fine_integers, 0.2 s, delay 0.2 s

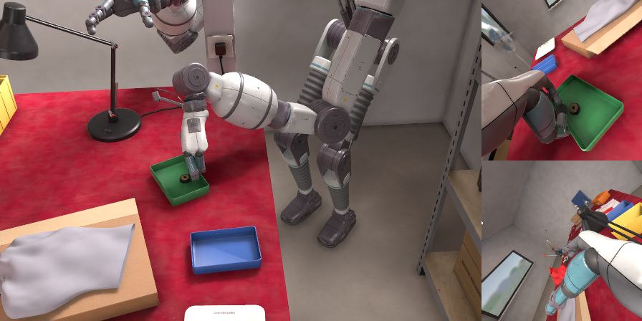R 759 -148 417, 75 66 -10, 66 -75 -1, 119, tips 21 -14 152, 30 130 154, 6 130 154. L 736 50 29, 1 1 -100, -60 -80 -2, 13, tips 24 -35 133, 26 -80 136, 9 -56 80. Camera 1470 921 984, -56 -53 -63, -67 74 -3
75853,-14776,41749,-19057,-7124,-17102,11900,2139,-1363,15190,2993,12967,15358,577,13031,15449,73633,4996,2872,-29629,9964,-70,1273,2414,-3467,13319,2604,-7965,13569,855,-5596,7965

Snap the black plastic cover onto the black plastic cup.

75873,-14795,41735,-19045,-7134,-17093,11900,2125,-1353,15192,2996,12954,15362,572,13023,15453,75502,3658,2273,-29630,9955,-79,0,2412,-3790,13176,2690,-7469,13367,855,-5598,7954
